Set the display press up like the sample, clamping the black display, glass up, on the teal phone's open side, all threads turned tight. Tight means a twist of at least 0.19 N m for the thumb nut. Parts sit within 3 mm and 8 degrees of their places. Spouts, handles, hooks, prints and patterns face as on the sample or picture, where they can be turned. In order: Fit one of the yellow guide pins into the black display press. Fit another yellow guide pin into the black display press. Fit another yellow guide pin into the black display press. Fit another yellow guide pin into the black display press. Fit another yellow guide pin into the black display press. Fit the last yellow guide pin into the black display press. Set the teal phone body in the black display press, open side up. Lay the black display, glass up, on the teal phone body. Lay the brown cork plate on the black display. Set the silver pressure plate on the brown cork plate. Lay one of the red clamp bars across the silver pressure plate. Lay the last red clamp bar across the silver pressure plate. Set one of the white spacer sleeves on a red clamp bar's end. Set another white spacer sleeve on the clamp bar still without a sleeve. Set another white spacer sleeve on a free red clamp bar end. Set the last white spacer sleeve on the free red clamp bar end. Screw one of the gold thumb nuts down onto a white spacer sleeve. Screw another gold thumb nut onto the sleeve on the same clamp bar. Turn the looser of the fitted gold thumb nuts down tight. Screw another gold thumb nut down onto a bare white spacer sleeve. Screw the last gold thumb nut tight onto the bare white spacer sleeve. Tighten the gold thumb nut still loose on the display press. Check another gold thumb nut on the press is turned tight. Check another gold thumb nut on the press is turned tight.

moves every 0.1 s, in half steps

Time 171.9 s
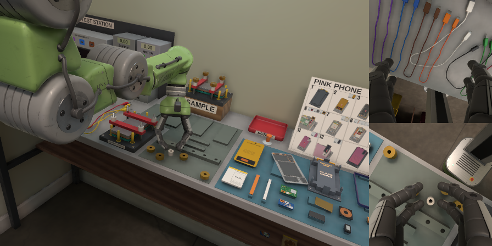C528 R505614425504592462401499488025t518480647i518520646m482520647r482480646e472544378 L369588517500600500600500495126t518574647i518426647m482426647r482574647e371540441

hold
hold
hold
R500508498
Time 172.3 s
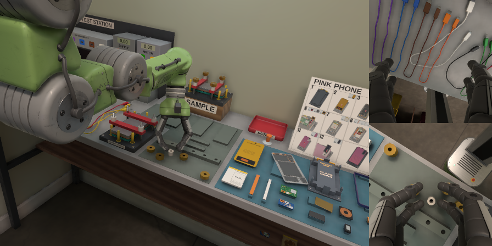C528 R505614425505593463401500487025t518480647i518520646m482520647r482480646e472545378 L369588517500600500600500495126t518574647i518426647m482426647r482574647e371540441

R500514498
R498518499
R500516500
R501514498
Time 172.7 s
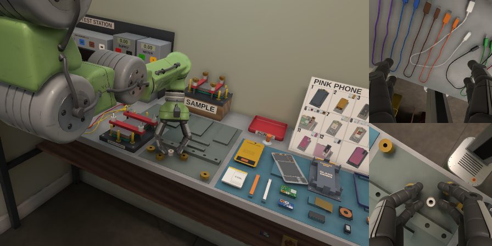C528 R505618426505593463401500487025t518480647i518520646m482520647r482480646e472547379 L369588517500600500600500495126t518574647i518426647m482426647r482574647e371540441

R501508498
Re497526497
hold
hold
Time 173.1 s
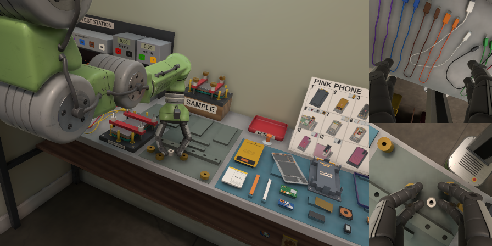C528 R505619426505593463401500487025t518480647i518520646m482520647r482480646e472549378 L369588517500600500600500495126t518574647i518426647m482426647r482574647e371540441

hold
R499500494t500505500i500496501m500494500r500504501
hold
R499500494t500505500i500496500r500505500
Rt500505500i500494500m500494500r500506500
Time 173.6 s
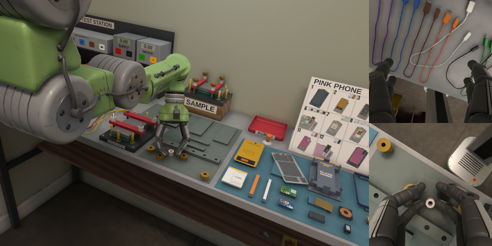C528 R505619425505593463401500487016t518485647i518517647m482515647r482484647e472549378 L369588517500600500600500495126t518574647i518426647m482426647r482574647e371540441

Rt500505500i500494500m500494500r500506500
R498498500t500505500m500499500r500501500
R490486509t500505500i500494500e498504509 Le500498502
R477468522t500505500i500494500
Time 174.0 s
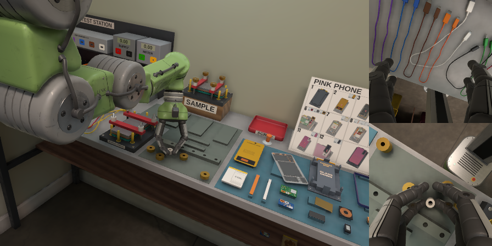C528 R503617427505593463401500487003t518491647i518510647m482515648r482484647e472549378 L369588517500600500600500495126t518574647i518426647m482426647r482574647e371540441

R455438544t500505500i500494500m500499499r500501499
R437414561t500501500i500498499m500496499r500504499
R425406571500498500500t500503498i500494497m500491497r500509497
R422414573t500506496i500489494m500486495r500514495
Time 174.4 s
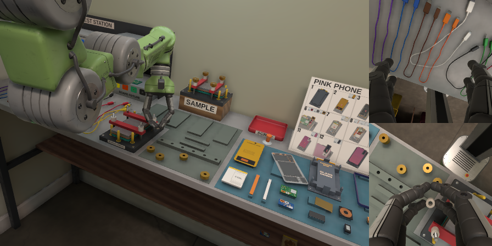C528 R490600440506593463401501486000t518494646i518507646m482514647r482485647e468540386 L369588517500600500600500495126t518574647i518426647m482426647r482574647e371540441

R422440575t500508496i500488494m500485494r500515494
R422466575500498502500t500502499i500497499m500494498r500506498
R424486575i500497499r500506498
R425496572502498501500
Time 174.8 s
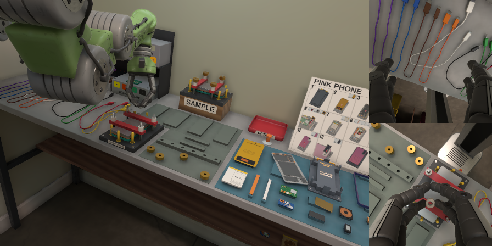C528 R473594456506592462401500485000t518494646i518507646m482514647r482485647e463532401 L369588517500600500600500495126t518574647i518426647m482426647r482574647e371540441

R432502565
R443506553t500502499i500497499
R465514534
R485522512
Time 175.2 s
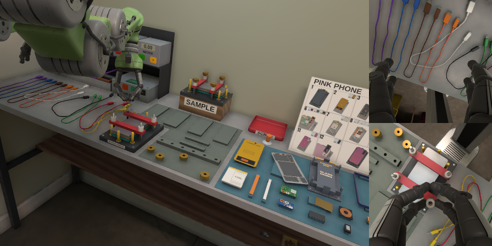C528 R463596466506592462401500484000t518494646i518507646m482514647r482485647e457530412 L369588517500600500600500495126t518574647i518426647m482426647r482574647e371540441

R498518500
Rt500502499i500497498
hold
hold
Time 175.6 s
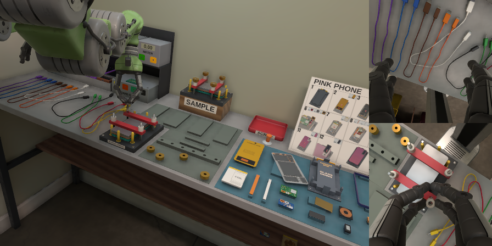C528 R463597467506593463401500484000t518494646i518507646m482514647r482485647e457532412 L369588517500600500600500495126t518574647i518426647m482426647r482574647e371540441

hold
R501502496
R501506496
R501508496
